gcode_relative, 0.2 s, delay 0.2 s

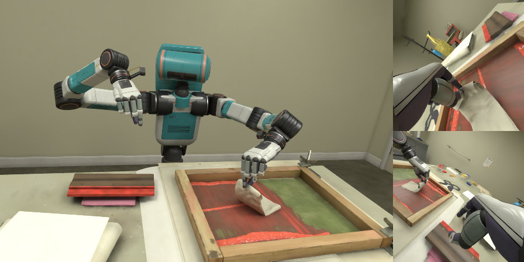R 580 -240 207, 17 21 -96, 96 17 21, 21, tips 15 20 122, 15 75 123, 6 36 87, -9 31 78, -18 33 70. L 791 69 90, 28 -16 -95, -33 91 -26, 0, tips 16 -46 120, 18 -60 122, 7 -33 71, -8 -28 64, -17 -31 56. Camera 1466 -302 504, -90 26 -34, 24 96 10

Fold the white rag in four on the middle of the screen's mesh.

T1 G91 G1 X-0.9 Y1.5 Z0.1 A0.0 B0.0 C0.0 S20.7
T2 G91 G1 X-2.0 Y1.6 Z0.5
